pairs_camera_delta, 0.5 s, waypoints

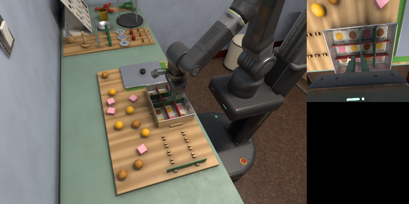R 85 -26 867, -3 64 77, -28 -75 61, 16. Base. Camera 749, 3 -64 -77

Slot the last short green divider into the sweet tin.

position x=+40 y=+132 z=-129 rotation rx=+0.1 ry=+0.1 rz=-0.1 grip=+8 | base forward=+0 left=+0 turn_left=+0.0
